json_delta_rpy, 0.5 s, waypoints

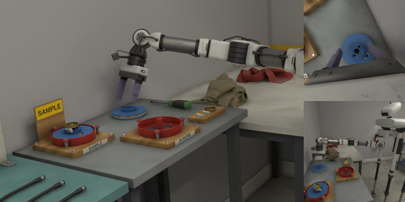R 943 138 67, 10 43 -90, 97 -22 0, 78. Base. Camera -297 1418 526, 64 -73 -26, -77 -64 -9

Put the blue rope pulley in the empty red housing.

{"arm": {"position": {"x": 0.8, "y": 1.2, "z": -5.6}, "rotation": {"roll": 0.0, "pitch": -0.2, "yaw": -0.1}}, "base": {"forward": -0.1, "left": 0.0, "turn_left": 0.0}}
